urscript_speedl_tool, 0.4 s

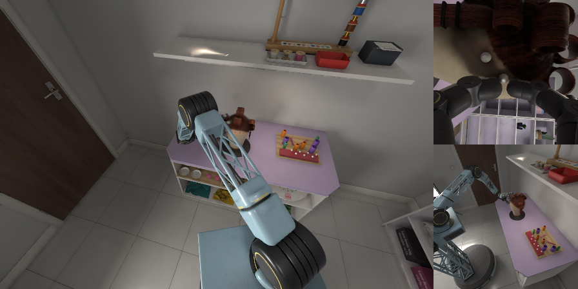R 57 741 788, 96 7 27, 7 -100 -1, 5, tips 0 -17 158, 30 103 174, 0 11 160, -30 94 176. Base. Camera 939, 0 74 67, 100 0 0

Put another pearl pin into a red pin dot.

speedl(in_tool([-0.163, 0.087, 0.024, -0.07, 0.24, -0.14]), a=5)
rq_move(233)
set_thumb([0.000, -0.008, 0.001])
set_index([0.000, 0.037, -0.026])
set_middle([0.000, 0.010, -0.001])
set_ring([0.000, 0.041, -0.022])
set_base([0.000, 0.000, 0.000])
